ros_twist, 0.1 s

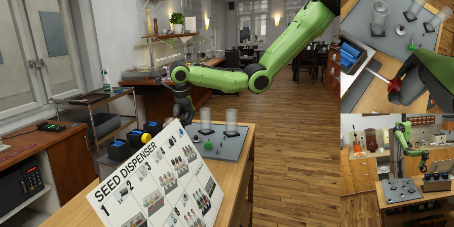R 581 -289 176, 34 29 -89, -62 -65 -45, 20, tips 15 22 124, 15 68 125, 7 45 63, -11 43 56. Base. Camera 768 552 519, -18 -94 -30, -97 21 -8

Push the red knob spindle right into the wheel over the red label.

twist: {linear: {x: 0.033, y: -0.036, z: 0.001}, angular: {x: 0.00, y: 0.00, z: 0.00}}
gripper: {position: 0.005}
thumb: {thumb_x: 0.000, thumb_y: 0.000, thumb_z: 0.000}
index: {index_x: 0.000, index_y: 0.000, index_z: 0.000}
middle: {middle_x: 0.000, middle_y: 0.000, middle_z: 0.000}
ring: {ring_x: 0.000, ring_y: 0.000, ring_z: 0.000}
cmd_vel: {linear: {x: 0.000, y: 0.000}, angular: {z: 0.00}}
